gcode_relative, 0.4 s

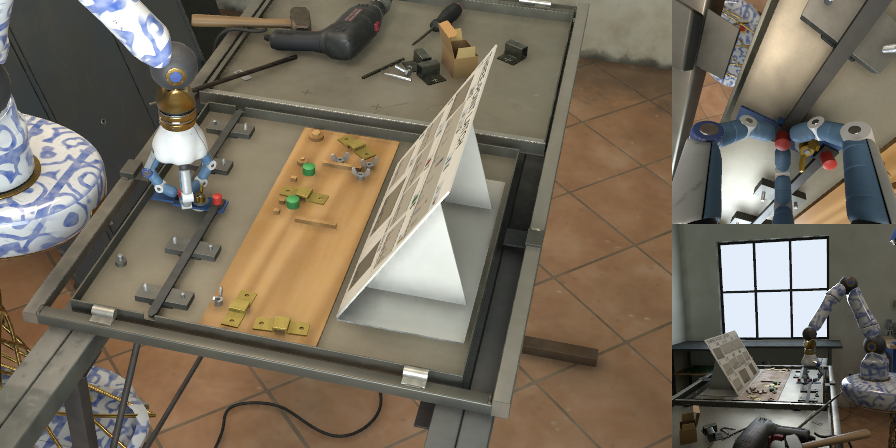R 387 45 917, -1 0 -100, 100 0 -1, 20, tips 0 -20 131, 14 8 131, -16 8 131. Base. Camera 1014 -1362 2024, -20 77 -61, 97 26 1

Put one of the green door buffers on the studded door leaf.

G91 G1 X0.0 Y0.1 Z10.8 A0.0 B0.0 C0.0 S29.3
M100 (thumb) 0.0 -2.1 0.8
M100 (index) 4.8 2.8 0.9
M100 (middle) -2.5 2.6 1.0
